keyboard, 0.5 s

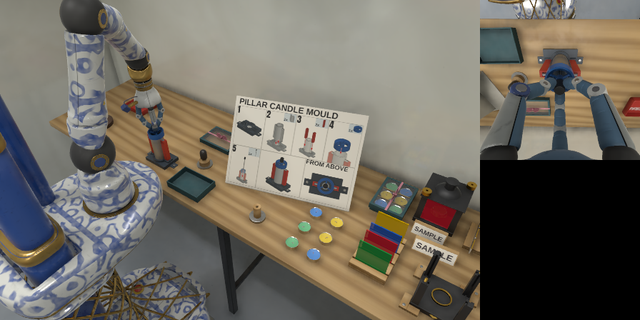R -343 725 1063, 0 100 -1, -38 1 93, 13, tips 0 -15 146, 12 7 146, -12 7 146. Base. Camera 885, -3 65 76, 100 5 0

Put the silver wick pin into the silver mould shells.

> f1 z6 thumb 0 -10 3 index 14 8 7 middle -14 8 7
